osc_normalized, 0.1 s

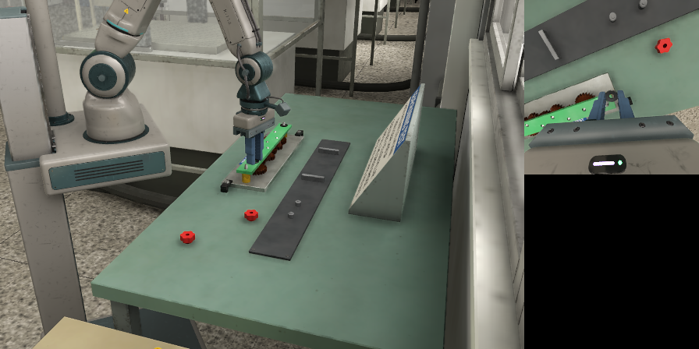R 363 -201 94, -1 0 -100, -83 -55 0, 21. Base. Camera -75 -1343 632, 34 84 -43, 93 -37 0

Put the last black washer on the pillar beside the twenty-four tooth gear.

[-0.012, 0.056, -0.004, 0.006, -0.002, 0.096, 1.00, 0.000, 0.000, 0.000]
